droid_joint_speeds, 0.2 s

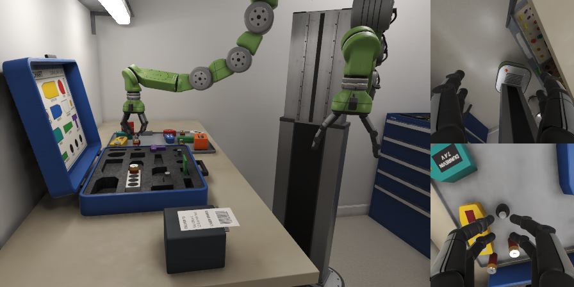R joints 64 24 27 46 140 119 -47, 316 -673 917, 0 0 -100, -54 84 0, 26, tips 18 -21 146, 18 21 146, -18 21 146, -18 -21 147. L joints 6 -48 83 82 70 -159 164, 370 229 1026, 0 0 -100, 19 -98 0, 126, tips 18 74 147, 18 -74 147, -18 -74 147, -18 74 147. Torso joints 815. Base. Camera 1179 376 1225, -79 -55 -26, -58 82 3

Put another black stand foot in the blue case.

[0.00, 0.04, -0.16, -0.03, 0.12, -0.22, 0.12, 0.79, 0.000, 0.000, 0.000, 0.000, 0.000, 0.000, 0.000, 0.000, 0.000, 0.000, 0.000, 0.000, 0.00, 0.00, 0.00, 0.00, 0.00, 0.00, 0.00, 0.00, 0.000, 0.000, 0.000, 0.000, 0.000, 0.000, 0.000, 0.000, 0.000, 0.000, 0.000, 0.000, 0.000, 0.000, 0.000, 0.00]
